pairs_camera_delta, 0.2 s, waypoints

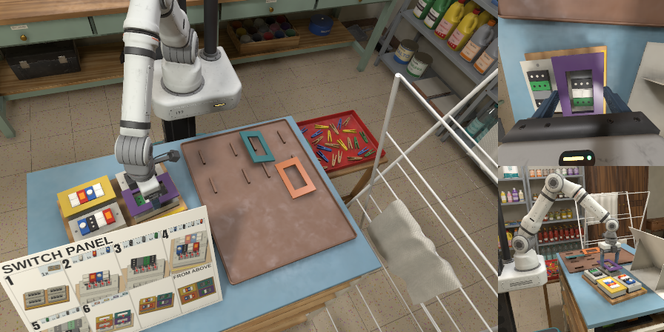R -283 75 944, -10 50 86, 51 77 -39, 85. Base. Camera 1779, 10 -58 -81

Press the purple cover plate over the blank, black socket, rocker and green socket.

position x=+0 y=+2 z=+3 rotation rx=+0.0 ry=+0.0 rz=+0.1 grip=-9 | base forward=+0 left=+0 turn_left=+0.0
